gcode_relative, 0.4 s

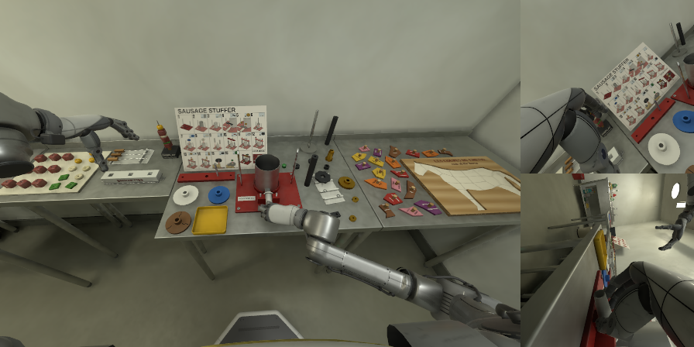R 511 -62 38, 74 17 -65, 0 97 25, 21, tips 15 31 134, 26 67 135, 7 68 136, -11 47 61. L 555 380 314, 17 -5 -98, -95 25 -17, 104, tips 9 10 133, 25 -112 135, 6 -113 135, -11 -113 131. Base. Head -3 46. Camera 134 -3 638, 69 -4 -72, -5 -100 0

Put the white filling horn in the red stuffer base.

T1 G91 G1 X0.0 Y0.0 Z0.0 A0.0 B0.0 C0.0 S35.2
T1 M100 (thumb) -1.3 -9.1 -1.0
T1 M100 (index) 0.1 8.9 0.0
T1 M100 (middle) 0.1 10.0 -0.7
T1 M100 (ring) 0.0 -1.3 5.0
